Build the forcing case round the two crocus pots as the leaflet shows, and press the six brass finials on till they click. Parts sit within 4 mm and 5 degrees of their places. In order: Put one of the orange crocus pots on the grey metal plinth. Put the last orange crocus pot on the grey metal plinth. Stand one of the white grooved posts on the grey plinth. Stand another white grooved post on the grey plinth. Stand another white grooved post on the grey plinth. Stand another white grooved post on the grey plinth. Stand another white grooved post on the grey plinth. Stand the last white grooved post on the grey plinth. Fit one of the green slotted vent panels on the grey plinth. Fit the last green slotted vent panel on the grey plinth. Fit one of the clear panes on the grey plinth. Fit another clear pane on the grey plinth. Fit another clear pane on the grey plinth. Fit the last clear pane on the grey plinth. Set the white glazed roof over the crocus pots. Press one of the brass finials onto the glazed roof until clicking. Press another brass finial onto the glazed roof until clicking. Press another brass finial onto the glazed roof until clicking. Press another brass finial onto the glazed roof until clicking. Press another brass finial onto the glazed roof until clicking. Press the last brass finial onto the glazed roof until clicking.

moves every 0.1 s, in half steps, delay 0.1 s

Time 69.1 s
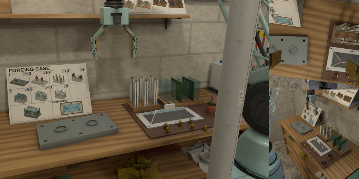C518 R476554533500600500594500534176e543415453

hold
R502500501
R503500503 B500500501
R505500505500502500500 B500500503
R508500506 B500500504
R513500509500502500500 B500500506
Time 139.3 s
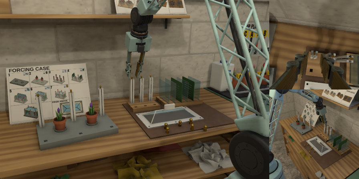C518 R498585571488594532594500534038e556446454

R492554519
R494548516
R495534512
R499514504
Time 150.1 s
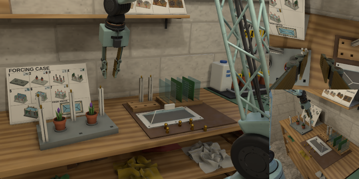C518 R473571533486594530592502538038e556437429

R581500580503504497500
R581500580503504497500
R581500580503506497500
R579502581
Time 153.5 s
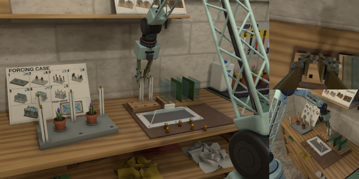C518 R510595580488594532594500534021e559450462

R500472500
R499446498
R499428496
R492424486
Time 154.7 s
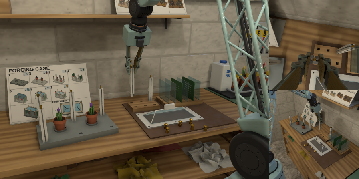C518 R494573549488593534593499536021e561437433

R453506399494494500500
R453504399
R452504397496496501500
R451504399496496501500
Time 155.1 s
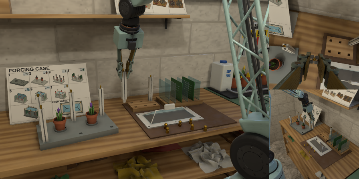C518 R484574528487593533592499538021e561435423

R447504400496494501500
R440504406
R432506408494496502500
R426506414494496502500
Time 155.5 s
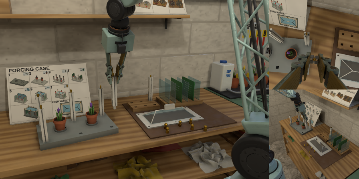C518 R472574508487593533592499540021e559433415

R423506419496494501500
R416508425
R413512428497496503500
R412522434497496503500
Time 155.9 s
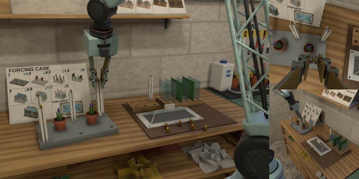C518 R455576492487594533591498542021e552435412

R418530439
R431540452497496503500
R450548468
R473546484
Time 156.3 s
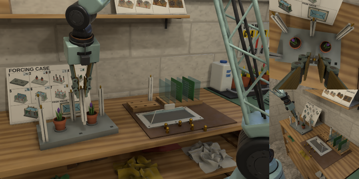C518 R441583482486594532590498544021e541438412

R490536494
R499520498
hold
hold
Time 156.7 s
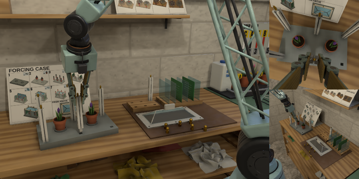C518 R440588481484594531590500544021e539439413

hold
hold
hold
R500504500
R500508500498500501500
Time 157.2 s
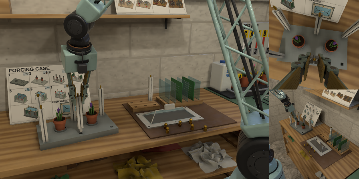C518 R440588481485594531590500544021e538439413

R498510501
R500510500
R500510500
R500510500
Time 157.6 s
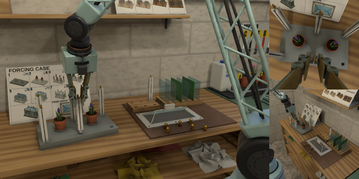C518 R440590481485594530590501544021e537440414

R500510500
R500510500
R500510500
R500510500
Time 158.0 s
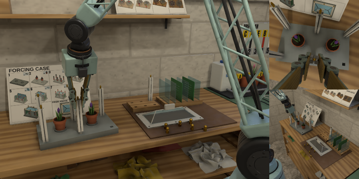C518 R439592481484594530590501544021e536440415

R500510500
R502510499
R502510499
R500510500
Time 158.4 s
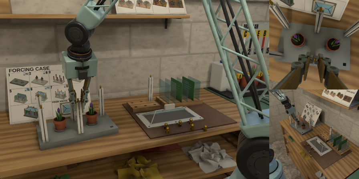C518 R440595481484594530590501544021e535440415

hold
hold
hold
R500504500500500500516
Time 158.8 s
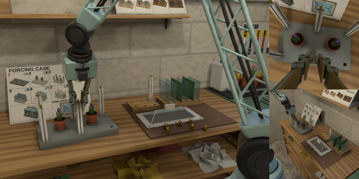C518 R440595481484594530590501544021e535441416

hold
hold
hold
hold
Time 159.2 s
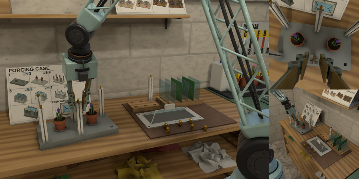C518 R440596481484594530590501544038e534441416

hold
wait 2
R500486500
R500468500
R503440503
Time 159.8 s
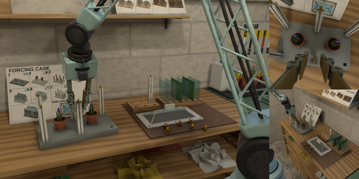C518 R440593481484594530590501544038e536440415

R507424513
R519420526
R530430542500502500500
R547450562
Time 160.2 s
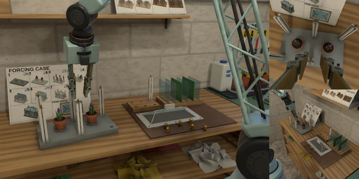C518 R443577486484594530590501544038e545437413

R560466577
R570484587501504498500
R575492588
R577498587501504498500
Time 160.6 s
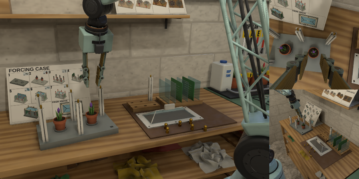C518 R457573503484594530590502543038e553435416

R581498586504504499500
R580500584504506499500
R582498582
R580500584503504497500
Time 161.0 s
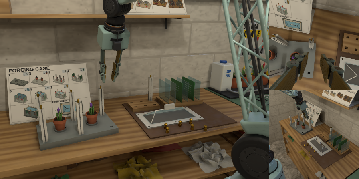C518 R473572520484594530591502541038e558435421

R582498584503504497500
R582500584503506497500
R582500582
R582500582503506497500
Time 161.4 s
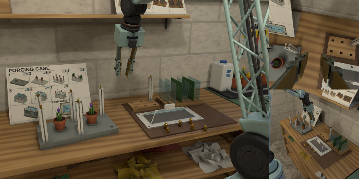C518 R490572537485594530592502539038e563436427

R582500584
R582500584503504495500
R582500584503504495500
R580500582503506497500
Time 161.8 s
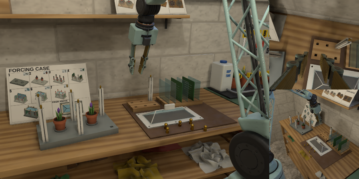C518 R507571555486594530593502537038e566437436

R580504584
R575510588
R570518585503504497500
R552532571
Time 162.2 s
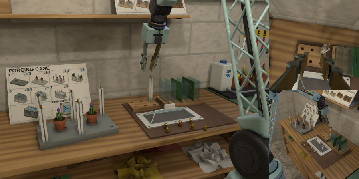C518 R522573572487594530594502535038e569441447

R531542556
R512542536
R503534520
R500518506
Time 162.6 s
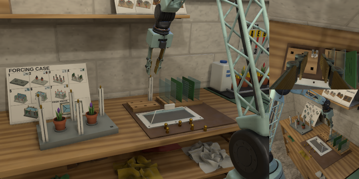C518 R527581580488594531594501534038e569445456

hold
hold
R497512503502500499500
R496528509
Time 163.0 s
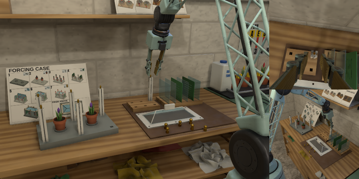C518 R526582581488594532594500534038e568445456

R494548516502500499500
R493558520
R492552517
R495536512
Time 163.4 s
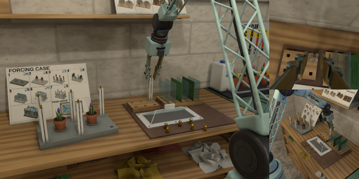C518 R525593584488594532594500534038e566449463

R497514505502500499500
R499504502
hold
hold
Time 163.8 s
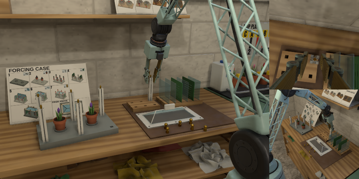C518 R524595585489594533594499534038e565450464

hold
R500500500500500500462
R500500500
hold
hold
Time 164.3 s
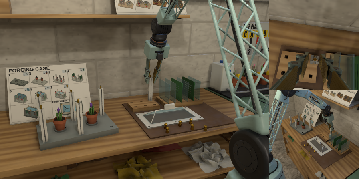C518 R524595585489594533594499534021e565449464

hold
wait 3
R500486500
R500470500
R499446498
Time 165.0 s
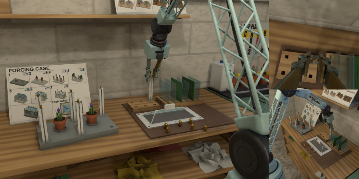C518 R524593585489594533594499534021e566449463

R499430496
R492426484
R482436470
R467452445500498500500
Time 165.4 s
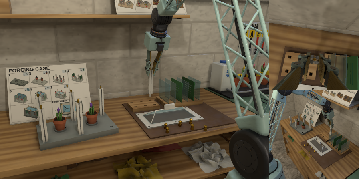C518 R523580583489594533594499534021e567444455

R455466425
R447480410500496500500
R444494405
R444502403496496501500
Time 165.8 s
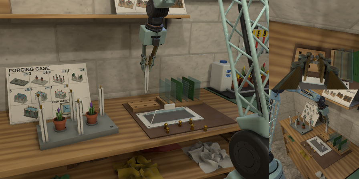C518 R514573567488593535593498536021e566439441

R444504403494494502500
R444504403494494502500
R443506401
R443506401496496501500
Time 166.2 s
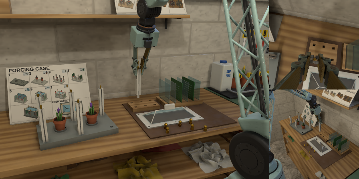C518 R502574547487593534592499538021e565436429

R445508401496494501500
R445506401494494502500
R444506403494494502500
R442508404494494502500
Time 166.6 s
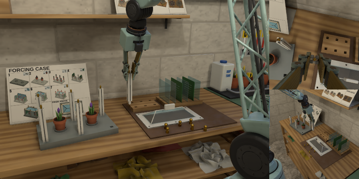C518 R491575527487593534591498541021e565433419

R442512404
R444518405497496503500
R447528410
R456538427494496502500
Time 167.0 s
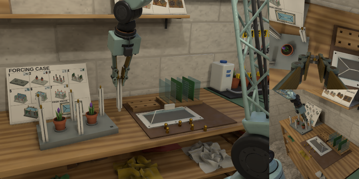C518 R479578507486593534590498543021e563433413

R468546448
R483546475
R495536489
R499520498
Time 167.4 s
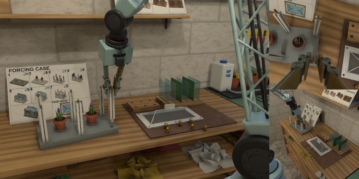C518 R473587498486594532590499544021e558434414

hold
hold
hold
hold
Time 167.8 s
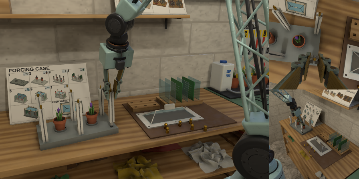C518 R473588498485594531590500544021e557434415

R500504500
R501508502502498499500
R501510502
R500510500
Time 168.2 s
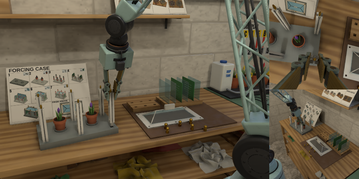C518 R473589498485594532589499545021e557434415

R499510498
R500512500
R500510500
R500510500
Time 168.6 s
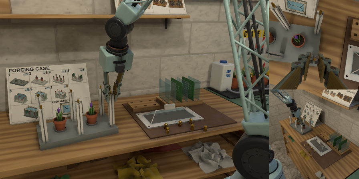C518 R473592498485594531589499545021e555435416

R500510500
R500510500
R500510500
R500508500
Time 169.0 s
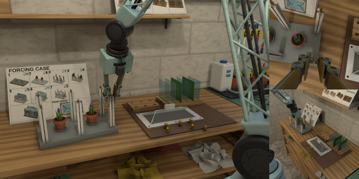C518 R473594498485594531589499545021e554435417

R500510500
R500508500
R500506500
hold
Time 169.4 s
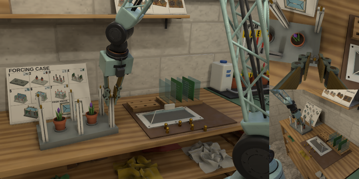C518 R473595498485594532589500545021e553435418

hold
hold
R500504500500500500516
hold
hold
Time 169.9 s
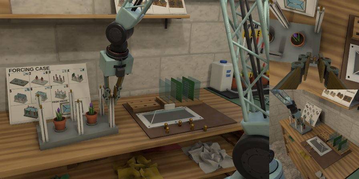C518 R473596498484593532589500545026e553435418

hold
hold
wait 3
R500486500
R501468502
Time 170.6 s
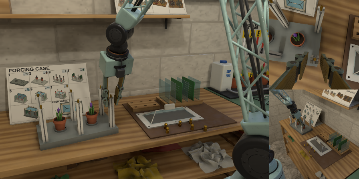C518 R473596498485594532589499545038e554435417

R503442505
R509426510
R520422522500502500500
R532430537
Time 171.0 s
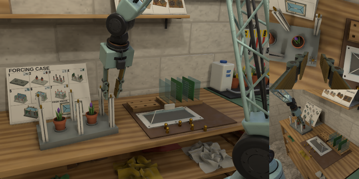C518 R474583499484593532589500545038e562433412

R550452555
R564470570499502498486
R576488577499504498500
R581498580500506500500
